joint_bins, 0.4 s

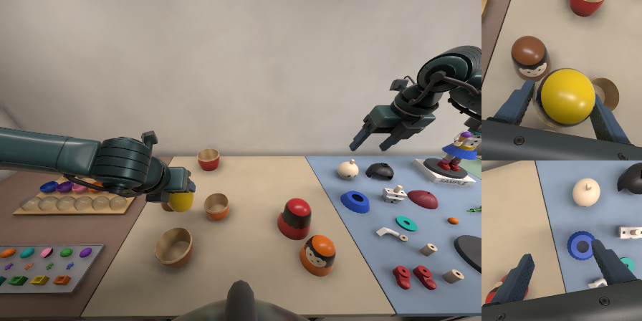R joints 94 65 -71 99 -96 95 32, 506 -362 1025, 35 -1 -94, -1 -100 1, 75. L joints 123 49 -119 137 -113 71 93, 420 169 945, 57 0 -82, 1 -100 0, 69. Torso joints 313. Base. Head 0 36. Camera 117 0 1256, 81 0 -59, 0 -100 0

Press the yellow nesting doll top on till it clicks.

128 128 128 128 128 128 128 175 114 77 140 98 133 130 151 135 128 128 128 128 128 128
